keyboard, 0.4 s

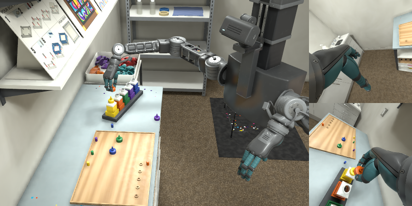R -248 907 1578, -1 100 -1, -44 -1 -90, 26, tips 15 26 124, 24 66 125, 5 67 125, -11 43 55. L 323 725 749, -1 100 0, 81 1 58, 96, tips 15 12 123, 21 -106 124, 4 -106 125, -13 -107 122. Base. Camera 1103, 0 54 84, 100 0 0

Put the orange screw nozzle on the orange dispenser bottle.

R> d8 f2 w19 q17 x14
